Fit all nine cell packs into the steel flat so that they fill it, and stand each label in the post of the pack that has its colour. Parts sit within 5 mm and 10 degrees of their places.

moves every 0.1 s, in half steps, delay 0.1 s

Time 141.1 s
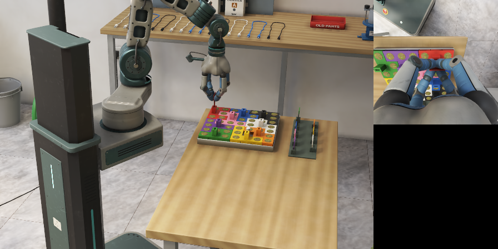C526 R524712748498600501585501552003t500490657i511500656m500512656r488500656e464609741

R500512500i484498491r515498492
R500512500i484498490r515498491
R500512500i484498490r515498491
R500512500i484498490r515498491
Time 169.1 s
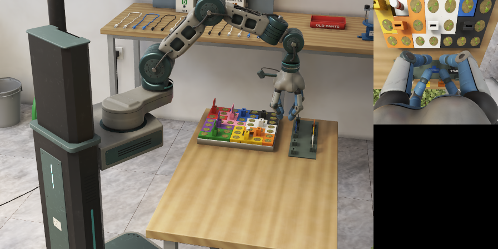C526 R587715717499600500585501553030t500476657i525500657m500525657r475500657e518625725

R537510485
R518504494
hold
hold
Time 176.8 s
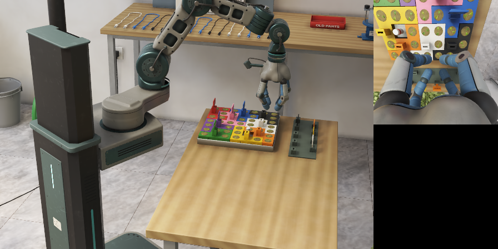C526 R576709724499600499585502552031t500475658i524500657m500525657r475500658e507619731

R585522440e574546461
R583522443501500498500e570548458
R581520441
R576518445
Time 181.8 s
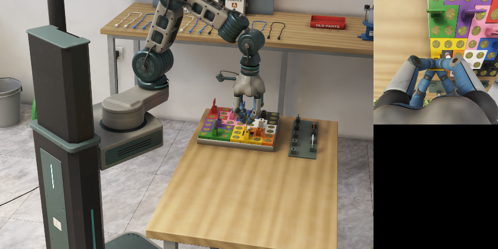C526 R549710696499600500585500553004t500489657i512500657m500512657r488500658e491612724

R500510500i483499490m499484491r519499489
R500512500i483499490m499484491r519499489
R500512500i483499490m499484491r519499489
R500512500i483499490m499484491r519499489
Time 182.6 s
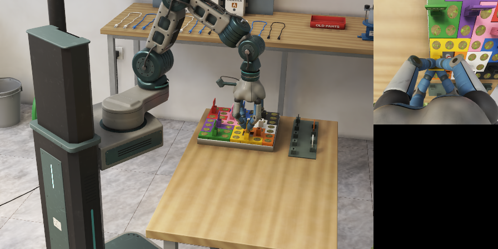C526 R549714696500600500585500553004t500489657i512500657m500512657r488500658e493613723

R501512498i483498490m499484491r519498489
R500512500i483498490m499484491r519498489
R500508500i483498490m499484491r519498489
Ri483498490m499484491r519498489
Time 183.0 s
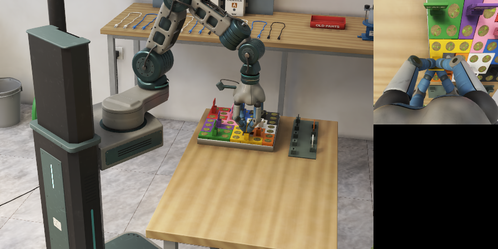C526 R549717696500600500585500553004t500489657i512500657m500512657r488500658e494613722

Ri483498490m499484491r519498489
Ri483498490m499484491r519498489
Ri483498490m499484491r519498489
Rt500508496i488499493m499489494r514499493
Rt500502499i496500498m500497498r504500498
R500498500t500499500i501500500m500501500r499500500
R500496500t500497500i503500500m500503500r497500500
R500492500t500495500i505500500m500505500r494500500
R500484500t500487500i513500500m500513500r487500499
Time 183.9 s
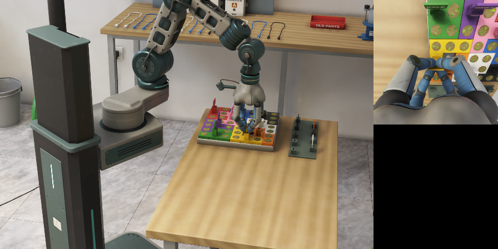C526 R549717696500600500585500553009t500486658i514500657m500514657r486500658e494613722

R502474501m500512500
R506460502t500494500i507500500m500506500r493500499
R515452504r499500500
R536466513
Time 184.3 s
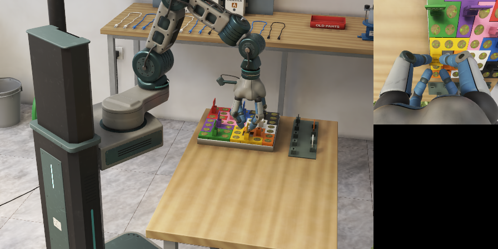C526 R550711697500600500585500553032t500475658i525500657m500526657r475500657e492612723

R562488521
R586502529
R598508533
R601514536
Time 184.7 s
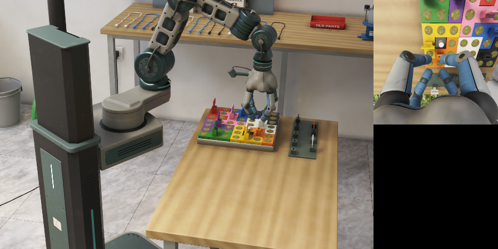C526 R562707701499600500585501553031t500475658i525500657m500525657r475500657e499614723

R606520537
R606524537
R606524537
R604524536
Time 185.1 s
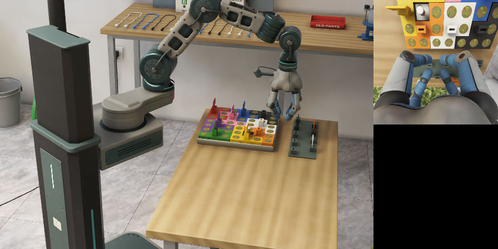C526 R586711709499600500585501553031t500475658i525500657m500525657r475500658e521626721

R601524536
R589524532
R574520525
R547512514
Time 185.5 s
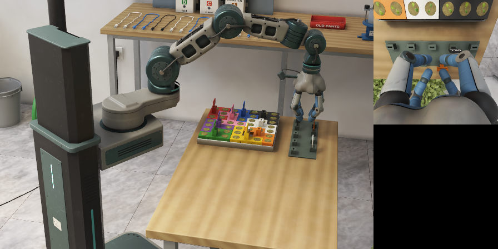C526 R604715716499600500585501553031t500475658i525500657m500525657r475500658e534636721

R525506507
hold
hold
hold
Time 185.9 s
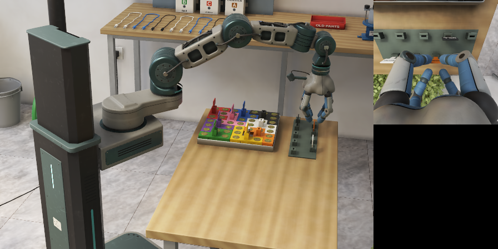C526 R611717718499600500585501553031t500475658i525500657m500525657r475500658e540642720

R500500500
Rt500502500i499500500r501500500
R500510500t500505500i495500500m500496500r505500500e496508505
R501526498500500497500t500505500
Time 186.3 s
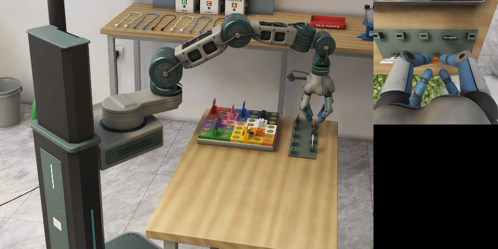C526 R611717718500600500585500553030t500476658i525500657m500525657r476500657e539641720

R500534500t500506500i495500500m500496500r505500500
R500528500t500506500i495500500m500496500r505500500
R500518500t500506500i495500500m500496501r505500500
R500508500t500506500i495500500m500496501r505500500
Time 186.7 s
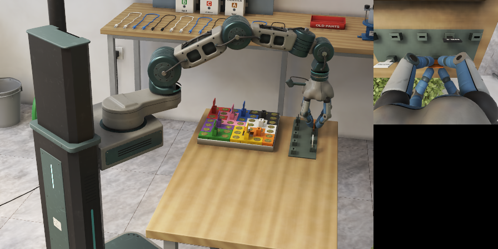C526 R611723718501600500585500553017t500484658i518500657m500520657r482500658e540644721

R500502500t500506500i495500500m500495500r505500500
Rt500502500i495500500m500494500r503500500
Rt500500499i495500500m500494499r500500499
Ri495500500m500499500r500500499
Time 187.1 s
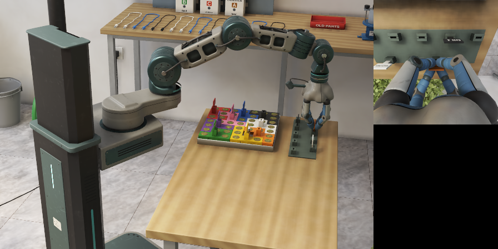C526 R611724718501600500585499553009t500488659i514500658m500516658r485500658e540644721

R500494500t500506497i495500497m500495497r507500497
R500484500t500511495i489500493m500488493r515500493
R500464500t500514493i483500489m500481489r520500490
R498444499i483500489
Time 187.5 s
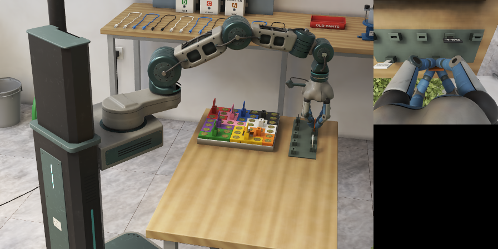C526 R611722718501600500585499553006t500489657i512500658m500514657r487500657e539643721

R487434497r518500490
R471434492
R445448485
R423470478
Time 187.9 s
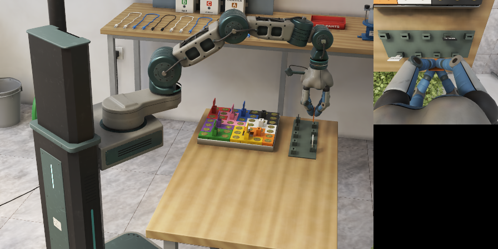C526 R607708717501600500585499553004t500489657i511500657m500513657r487500657e532634721

R407488476
R401496474
R400502473500500503500
R398506471
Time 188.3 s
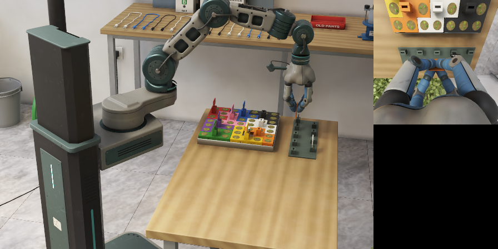C526 R590706712502600500585499553004t500489657i511500657m500513657r487500657e519624722

R400508473
R403508475
R416508478e440482512
R435508482
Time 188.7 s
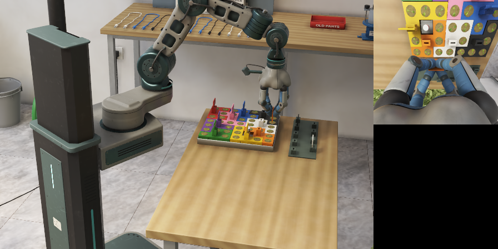C526 R569707706501600501585499553004t500489657i511500657m500513657r487500657e503616723

R459506488499502502500
R479504494
hold
hold
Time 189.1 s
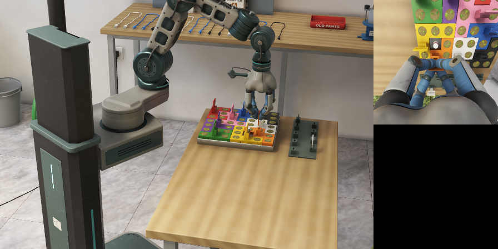C526 R559709704501600500585499552004t500489657i511500657m500513657r487500657e496614725

hold
Rt500512494i483499490r518499490
hold
R501500498i483499490r518499490
R502504497i483499490r518499490
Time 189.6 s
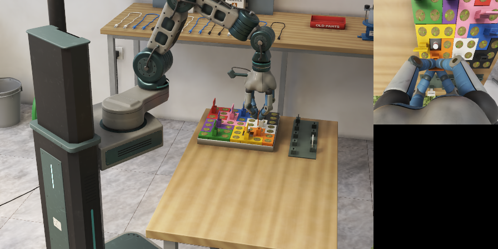C526 R559709704500600500585500552004t500489657i511500657m500513657r487500657e497614725

R505506496499502502500i483499490r518499490
R505508496i483499490r518499490
R504510498i483499490r518499490
R501512498i483498490r518498490
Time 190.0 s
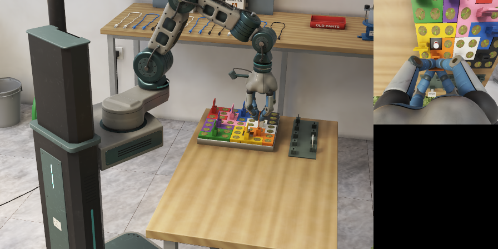C526 R560710703500600500586501551004t500489657i511500657m500513657r487500657e498615724

R500512500i483498490r518498490
R500512500i483498490r518498490
R499512502i483498490r518498490
R500512500i483498490r518498490
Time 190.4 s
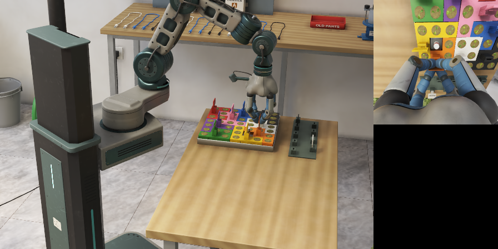C526 R560712703500600500586501551004t500489657i511500657m500513657r487500657e499615724

R500510500i483498490r518498490
R500510500i483498490r518498490
R500512500i483498490r518498490
R500512500i483498490r518498490
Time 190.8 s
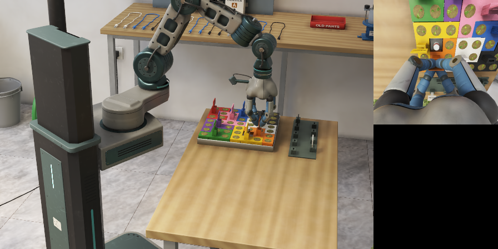C526 R560715703500600500586500551004t500489657i511500657m500513657r487500657e500616724

R500512500i483498490r518498490
Ri483498490r518498490
Ri483498490r518498490
R500500500i483498490r518498490
